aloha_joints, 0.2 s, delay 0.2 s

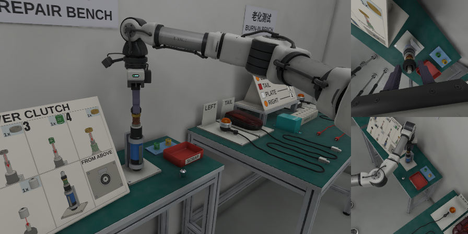R joints 20 98 -86 68 -85 97 -25, 849 158 982, 1 -1 -100, 96 -28 1, 41. Torso joints 629. Camera 155 354 1204, 85 -41 -33, -42 -91 4
[0.344, 1.703, -1.494, 1.190, -1.485, 1.692, -0.436, 0.37, 0.629]

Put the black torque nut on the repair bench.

[0.348, 1.713, -1.504, 1.193, -1.471, 1.683, 0.484, 0.37, 0.626]
